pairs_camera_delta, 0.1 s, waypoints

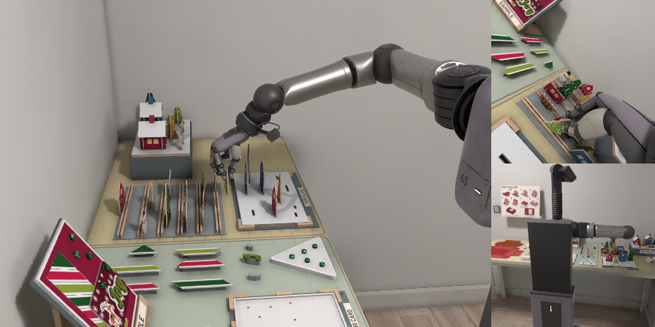R -46 25 1127, -2 90 43, -99 4 -14, 0, tips 13 33 105, 21 42 106, 6 44 105, -8 36 48. Base. Camera 614, 1 -90 -43

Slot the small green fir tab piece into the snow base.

position x=+38 y=-55 z=+28 rotation rx=+0.3 ry=-0.3 rz=-0.7 thumb thumb_x=+2 thumb_y=+13 thumb_z=-5 index index_x=-2 index_y=-6 index_z=-2 middle middle_x=-1 middle_y=-6 middle_z=-3 ring ring_x=+0 ring_y=+0 ring_z=+0 | base forward=+0 left=+0 turn_left=+0.0
